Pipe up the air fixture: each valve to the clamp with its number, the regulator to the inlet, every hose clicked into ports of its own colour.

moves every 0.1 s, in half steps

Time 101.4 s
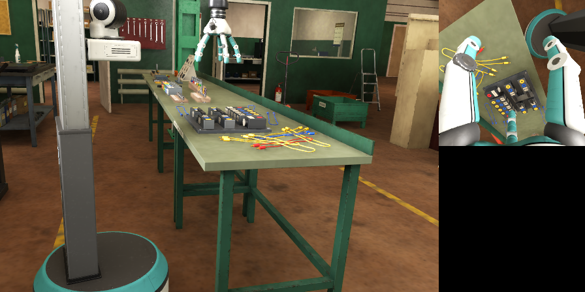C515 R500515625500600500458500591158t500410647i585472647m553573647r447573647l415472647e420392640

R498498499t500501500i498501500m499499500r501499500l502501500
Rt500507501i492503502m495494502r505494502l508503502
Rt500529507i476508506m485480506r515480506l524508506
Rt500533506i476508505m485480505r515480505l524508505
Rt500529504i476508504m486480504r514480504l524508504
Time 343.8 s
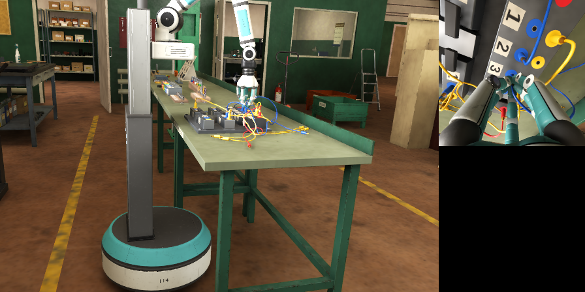C515 R540574720501600500596499473004t500490647i511497648m506509647r495509647l489497648e506415724

R496530500t500505497i493501497m497493497r501493497l505502498
R498524500t500507496i490502496m496492497r502492497l508503497
R496522500t500509496r503491497
R496516500t500511495i489503495l509504497
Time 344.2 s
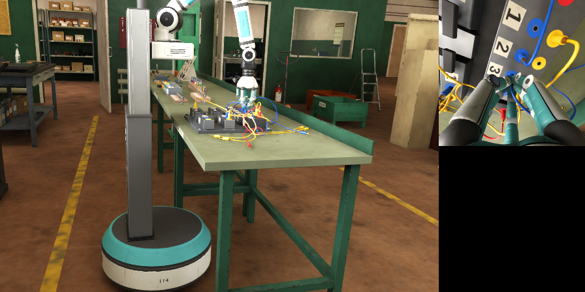C515 R540575720501600500596499473003t500490647i511496648m505507648r495507647l490496648e507416723

R496510500
R496508500
hold
Rt500503498i492502496l500501499
Rt500504497i493502497l497500500
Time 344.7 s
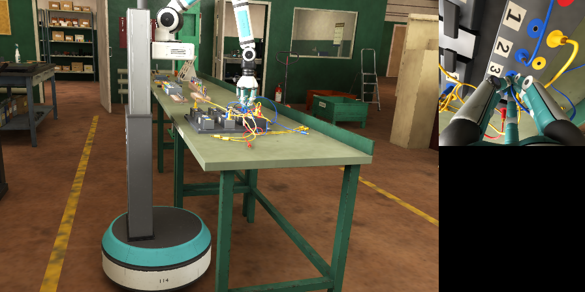C515 R540575720500600500596500473003t500490648i510497648m505508648r495507648l490496649e506416724

Rt500493499i503499500m504505501r496505501l494499501
Rt500491500i505499500r497506501
Rt500491500i507500501
Rt500490499i507500501m504506501r497506501l501501500
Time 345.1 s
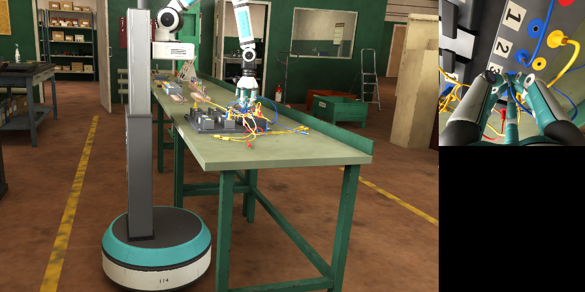C515 R540576721500600500596500473015t500482647i513496648m508511649r492512649l485495650e507417724

R498502498t500490499i502500501m504506501r497506501l503501500
Rt500489499i499500499r496505500l502500498
Rt500486500m504505500r496505500l498499499
Ri499499498m504505500r495505500l495498500
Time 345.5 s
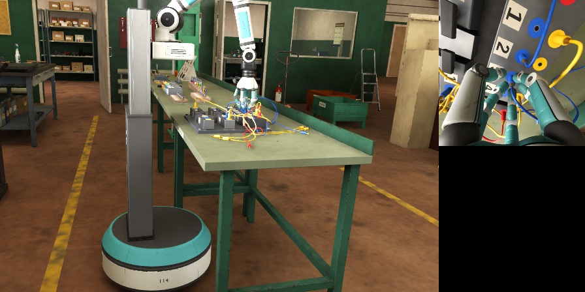C515 R540576720500600500596500473032t500469646i515496648m512517649r489517649l487496649e507417723

Rt500494500r497504499l498499499
Rm502503499r498502499
Rm501501498r500500498l501500498
Rm500500498
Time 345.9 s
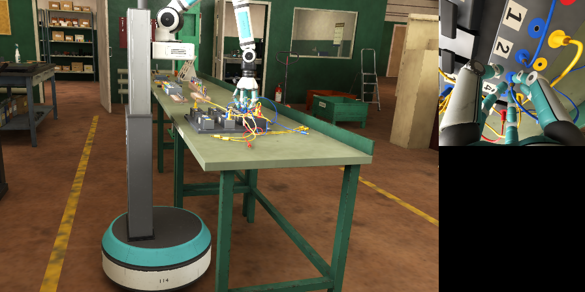C515 R540576720500600500596500473042t500463646i515495647m515520648r486520648l485495648e507417723

Rr500500499l500500499
R498494500
R498474500
R496448498
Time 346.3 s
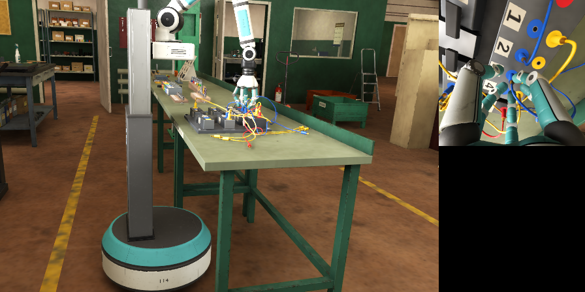C515 R540572720500600500596500473042t500463646i515495647m515520647r486520647l485495647e506415724

R495420487500496500500
R495404471500490502500
R495424435500474502500
R497456403500456502500
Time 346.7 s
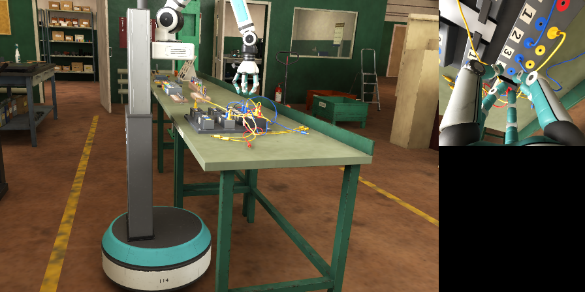C515 R539556711500600500599500487042t500463646i515495647m515520647r486520647l485495647e492404721

R499486387500444502500
R499502389500438504500
R498508397500436504500
R499508405498436502500
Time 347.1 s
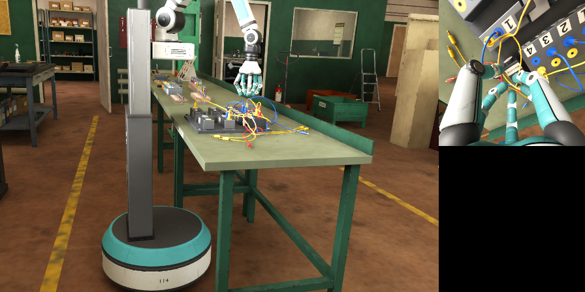C515 R539556687498600500594502533042t500463646i515495647m515520647r486520647l485495647e491405710

R498506409498436502500
R498506411496436502500
R498506411496436502500
R498506411496436502500
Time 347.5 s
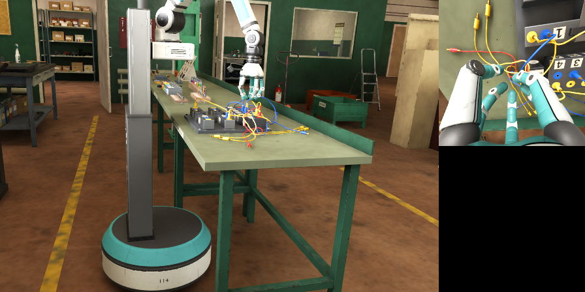C515 R539557668497600497568504573042t500463646i515495647m515520647r486520647l485495647e492409700

R496506409496436502500
R497506407496436502500
R497506401496438502500
R498510393496438502500
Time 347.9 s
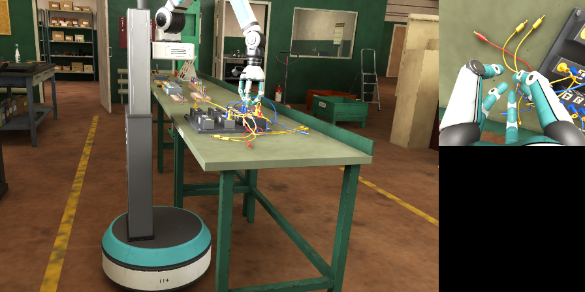C515 R539559646498600494527506596042t500463646i515495647m515520647r486520647l485495647e492415690

R497520389496442500500
R496534393498452500500
R498558415498472500500
R498578443
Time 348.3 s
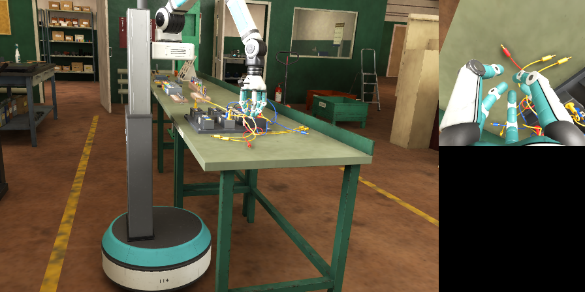C515 R539569625500600493498507600042t500463646i515495647m515520647r486520647l485495647e493426677

R499570474
R499546494
R498520502
hold
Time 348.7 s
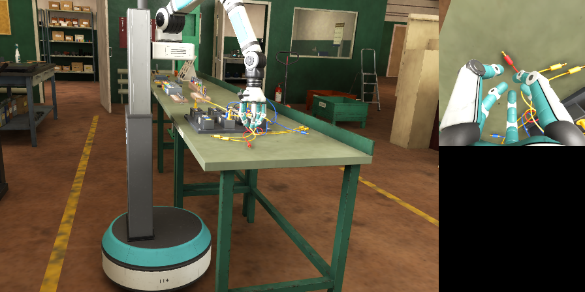C515 R539578622500600492499508600042t500463646i515495647m515520647r486520647l485495647e495435673

hold
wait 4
R500498504
hold
R498498504
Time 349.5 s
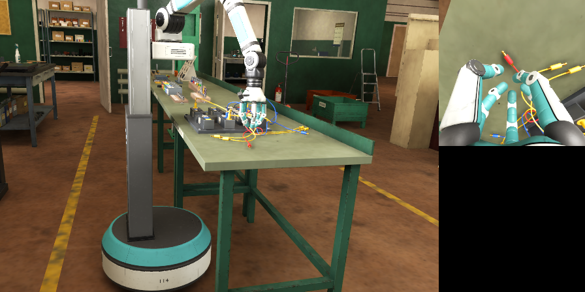C515 R539578623500600492499508600042t500463646i515495647m515520647r486520647l485495647e495435673

hold
hold
R497520494
R493544487
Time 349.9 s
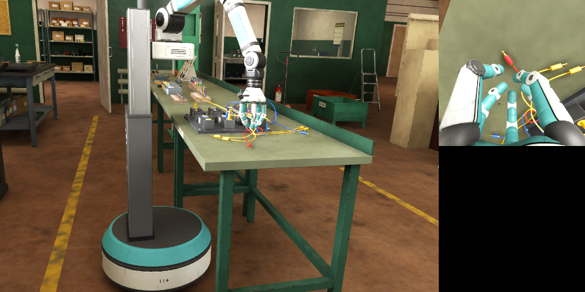C515 R539578623500600492499508600042t500463646i515495647m515520647r486520647l485495647e496436672

R492560485
R492564483500502500500
R493552489
R494532497
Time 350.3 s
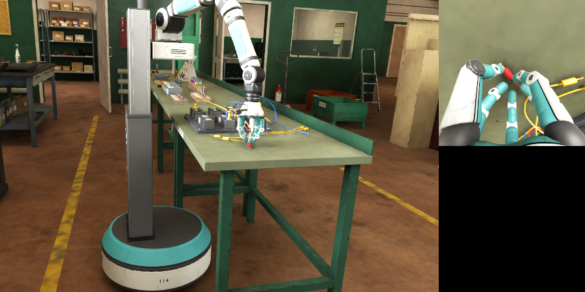C515 R537593619500600493500507600042t500463646i515495647m515520647r486520647l485495647e497448668

R498518502
R498516502
hold
Rt500501501
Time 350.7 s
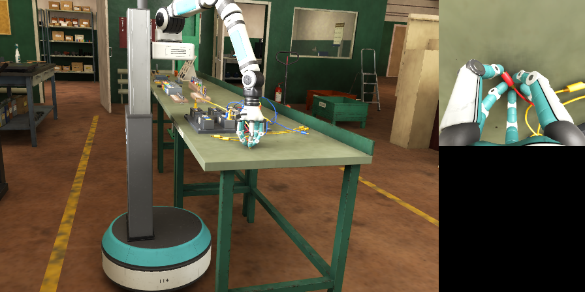C515 R537596619500600492499508600042t500463646i515495647m514520647r486520647l485495647e498450667

R498502502t500503501
Rt500504500
Rm500499499
R498502504500500500500t500503498
